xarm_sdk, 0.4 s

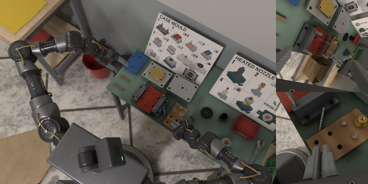R 436 -175 67, 29 57 -77, 89 -45 0, 5. L 523 227 242, 18 -68 -71, 19 -68 71, 110. Base. Camera 82 -179 1347, 30 20 -93, 51 -86 -2
right.set_servo_cartesian([436.0, -175.5, 66.6, 179.8, -40.1, 63.2])
right.set_gripper_position(42)
left.set_servo_cartesian([523.4, 227.1, 241.6, 135.2, 0.2, 15.2])
left.set_gripper_position(850)
base.move(0.0, 0.0, 0.0)

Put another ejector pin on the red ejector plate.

right.set_servo_cartesian([436.1, -175.6, 74.4, 179.9, -40.1, 63.2])
right.set_gripper_position(3)
left.set_servo_cartesian([523.4, 227.0, 241.7, 135.2, 0.2, 15.2])
